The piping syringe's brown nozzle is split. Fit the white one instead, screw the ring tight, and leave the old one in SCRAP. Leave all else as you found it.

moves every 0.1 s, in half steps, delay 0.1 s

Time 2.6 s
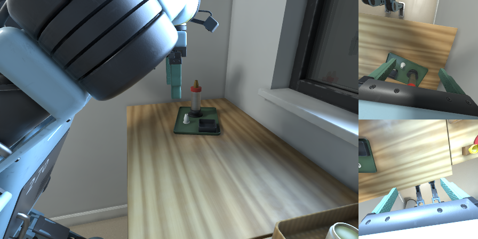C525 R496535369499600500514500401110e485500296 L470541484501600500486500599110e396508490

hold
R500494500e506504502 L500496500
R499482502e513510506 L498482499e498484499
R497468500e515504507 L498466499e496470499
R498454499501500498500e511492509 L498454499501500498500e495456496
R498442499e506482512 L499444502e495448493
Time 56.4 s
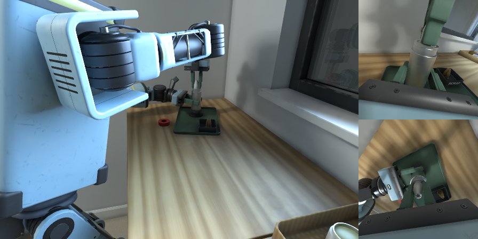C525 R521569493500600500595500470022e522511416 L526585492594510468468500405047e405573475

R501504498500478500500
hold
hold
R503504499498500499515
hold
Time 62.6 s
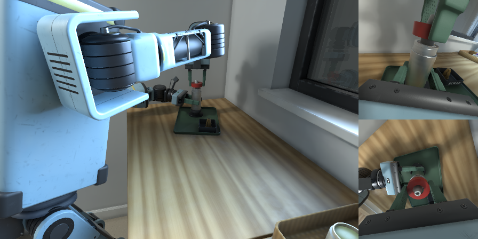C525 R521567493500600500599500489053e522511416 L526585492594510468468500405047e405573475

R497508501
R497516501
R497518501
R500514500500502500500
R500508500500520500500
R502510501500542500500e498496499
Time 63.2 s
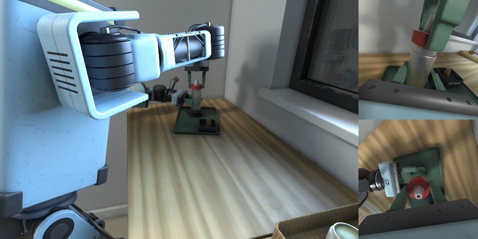C525 R521569493500600500599500488053e522513416 L526585492594510468468500405047e405573475

R500510500500564500500
R502504501502582501500
R500504500502600501500
R502502501500614500500
R502502501502618501500
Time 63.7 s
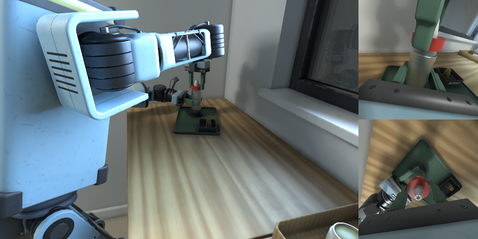C525 R521570493500600500573500431053e522512416 L526585492594510468468500405047e405573475

R502502501503620499500
R502502501503620499500
R501502503503620499500
R501502503503620499500
R501502503503620499500e501490498
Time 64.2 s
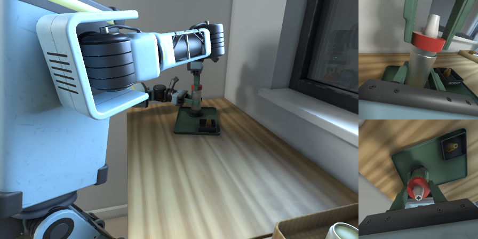C525 R521570492500600499482499402053e522512416 L526585492594510468468500405047e405573475

R502500501503620499500
R502500501503620499500
R502500504504620498500
R503500502504620498500
R503500502502620497500
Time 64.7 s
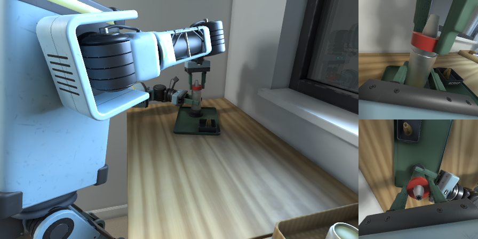C525 R521570492499600499401499484053e522510416 L526585492594510468468500405047e405573475

R503500502501620498500
R503500502501620498500
R502500501501620498500
R502500501499620497500e495488501
R502500501499618497500
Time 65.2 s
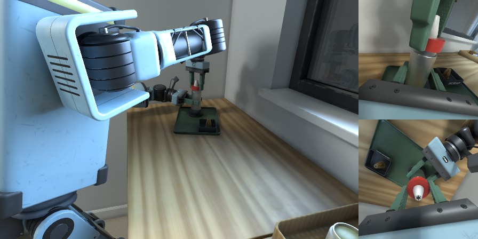C525 R521570492499600500442499582053e522509416 L526585492594510468468500405047e405573475

R502500501501620498500
R503500499501620498500
R502500501500618500500
R502500501500614500500
R502500501500602500500
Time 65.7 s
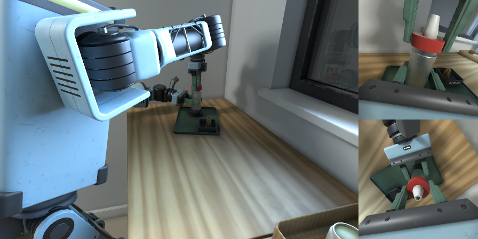C525 R521571493500600500537500593053e521507416 L526585492594511468468500405047e405573475

R502500501500586500500
R502500501501566498500
R502500501501546498510
R503500499500526500500
hold
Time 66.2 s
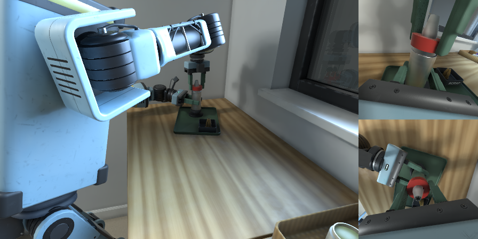C525 R521571493500600500594500535055e521506417 L526585492594510468468500405047e405573475

hold
R499502502501494498500
R500502500500466500500
R500500500500432500500
R500500500500408500500e501498498
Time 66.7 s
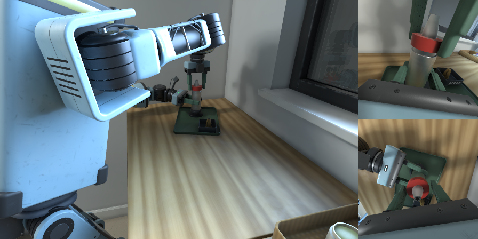C525 R521571493500600500591500541063e521506417 L526585492594510468468500405047e405573475

R500500500498394499500
R500500500498388499500
R500502500497386501500
R500500500500384500500
R500500500500384500500
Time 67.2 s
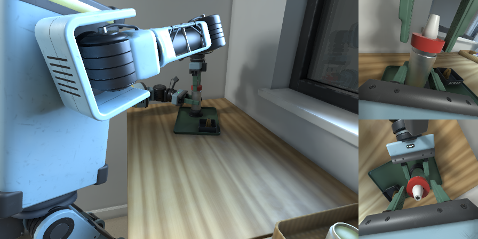C525 R521571493500600499518501598063e521507417 L526585492594510468468500405047e405573475

R500500500498384499500
R502500501498386499500
R500500500500386500500
R500502500500386500500
R500500500498384499500
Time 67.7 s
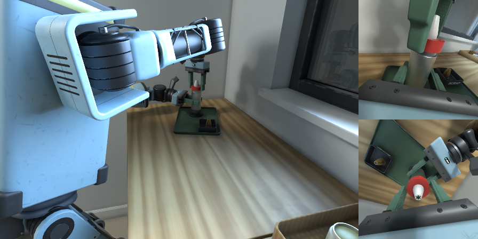C525 R521571493500600500422500563063e522509416 L526585492594510468468500405047e405573475

R499500502498384499500
R501500503497384501500
R502502501497384501500
R500500500500386500500
R501500498500386500500
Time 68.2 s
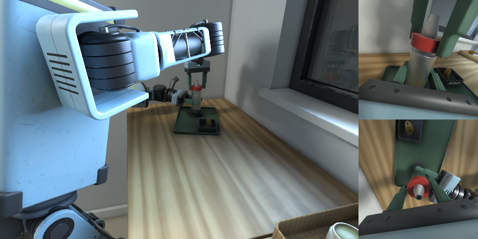C525 R521571493500600499408500461063e521511417 L526585492594510468468500405047e405573475

R501500498500386500500
R500500500498386499500
R499500502498386499500
R499500502497384501500
R500502500497386501500
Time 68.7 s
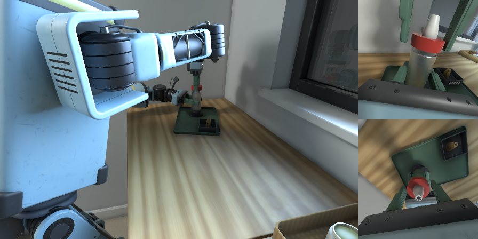C525 R521570493500600500490500401063e522512416 L526585492594510468468500405047e405573475

R500502500500386500500
R500500500500386500500
R502500501500392500500
R500500500498404499500e499494502
R500500500498420499500
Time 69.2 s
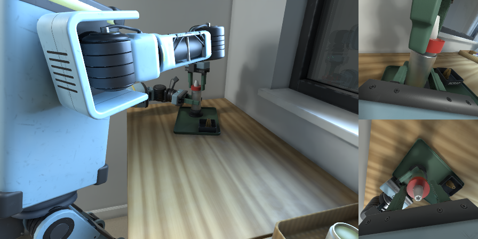C525 R521570493500600500575500434063e522513416 L526585492594510468468500405047e405573475

R500500500500438500500
R502500501500456500477
R502500501500478500500
hold
R500500500500500500500
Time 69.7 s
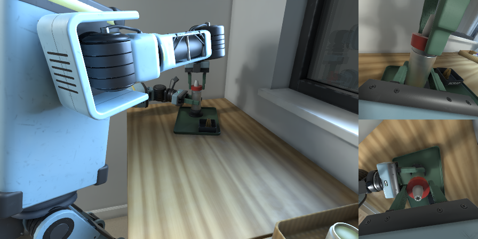C525 R521571493500600500599500489052e522512416 L526585492594510468468500405047e405573475

hold
hold
R501500498500534500500
R501502498500570500500
R500502500500594500500
R500502500502608501500
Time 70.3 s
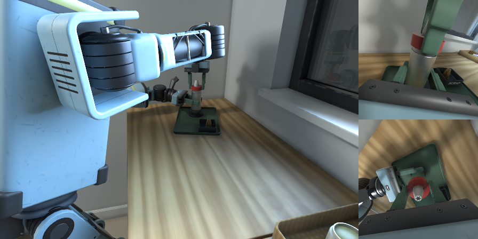C525 R521571493500600500596500472052e522512416 L526585492594510468468500405047e405573475

R500502500502614501500
R500502500502614501500
R500502500502614501500
R500502500502614501500
R499502502503616499500e501492498
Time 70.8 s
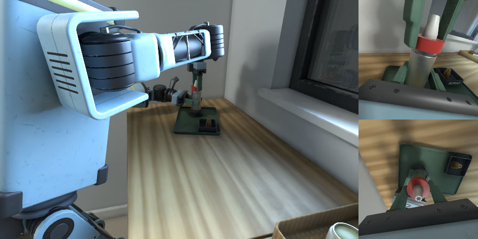C525 R521571492500600499518499402052e522512416 L526585492594510468468500405047e405573475

R501502503503616499500
R501502503504616500500
R501502503504614498500
R501502503504616498500
R501502503502614497500
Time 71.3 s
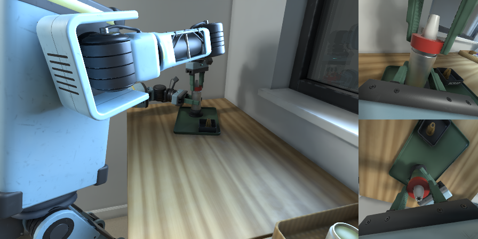C525 R521571492499600499422498438052e522511416 L526585492594510468468500405047e405573475

R502502501502614497500
R502502501502614497500
R503502502501614498500e497488501
R503502502501616498500
R503502502499616497500
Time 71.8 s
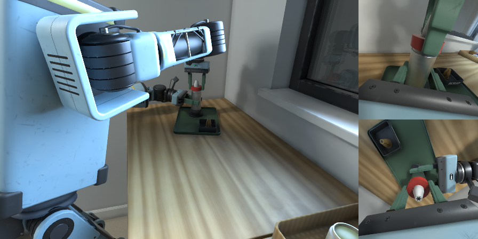C525 R521571492499600500408499538052e522510416 L526585492594510468468500405047e405573475

R503502502501616498500
R503502502501616498500
R502502501500616500500
R503502502500616500500
R504502500500616500500
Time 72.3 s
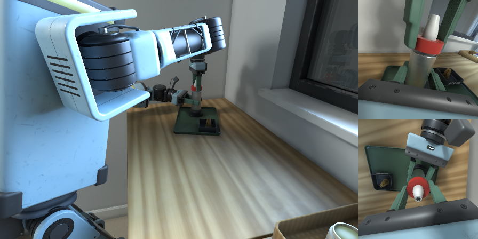C525 R521571493500600500489500599052e521508416 L526585492594510468468500405047e405573475

R504502500500614500500
R503502499501608498500
R503502499501596498500
R503502499502580501500
R503502499503562499500
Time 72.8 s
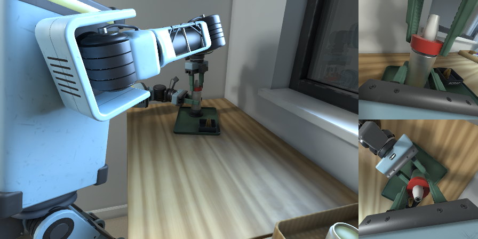C525 R521571493500600499578500562052e521507417 L526585492594510468468500405047e405573475

R503502499501544498511
R503502499500524500500
R502500501500508500500
hold
R500500500500494500500
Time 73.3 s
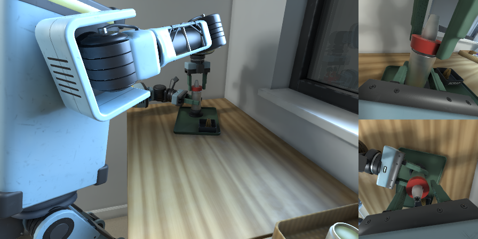C525 R521571492500600500595500531063e521507416 L526585492594510468468500405047e405573475

R500500500500466500500
R500500500498434499500e497498501
R500500500498408499500
R499500502500392500500
R500502500500386500500
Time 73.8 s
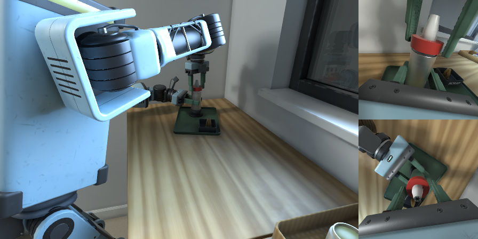C525 R521571492500600500579500561063e521506417 L526585492594510468468500405047e405573475

R500502500498386499500
R500500500498386499500
R500500500500386500500
R502500501500386500500
R500500500498384499500
